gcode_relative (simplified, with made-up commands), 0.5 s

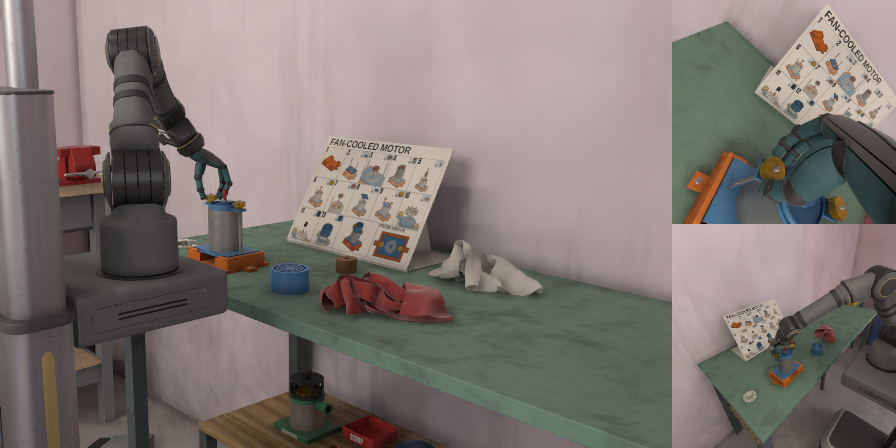R 434 332 155, -2 0 -100, 97 -26 -2, 25, tips 13 20 105, 20 58 105, 5 57 105. Base. Camera -620 -1223 463, 67 72 -20, 73 -68 1

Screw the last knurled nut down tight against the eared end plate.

G91 G1 X-1.5 Y-0.2 Z-2.2 A0.1 B0.7 C50.7 S27.7
